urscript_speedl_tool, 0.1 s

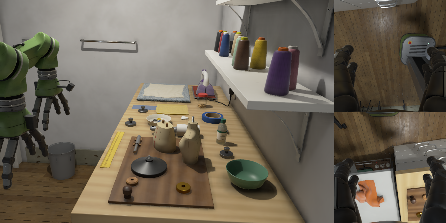R -349 361 594, 0 100 0, 15 0 99, 126, tips 18 -74 147, 18 74 147, -18 74 147, -18 -74 147. L -399 360 914, 0 100 0, -15 0 -99, 126, tips 18 74 147, 18 -74 147, -18 -74 147, -18 74 147. Base. Camera 1410, 1 33 94, 100 -4 0

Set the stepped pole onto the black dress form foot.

speedl(in_tool([-0.008, 0.004, 0.004, 0.00, 0.00, 0.00]), a=5) # right
rq_move(0) # right
set_thumb([0.000, 0.000, 0.000]) # right
set_index([0.000, 0.000, 0.000]) # right
set_middle([0.000, 0.000, 0.000]) # right
set_ring([0.000, 0.000, 0.000]) # right
speedl(in_tool([0.008, -0.004, 0.004, 0.00, 0.00, 0.00]), a=5) # left
rq_move(0) # left
set_thumb([0.000, 0.000, 0.000]) # left
set_index([0.000, 0.000, 0.000]) # left
set_middle([0.000, 0.000, 0.000]) # left
set_ring([0.000, 0.000, 0.000]) # left
set_base([0.152, 0.192, 0.18])
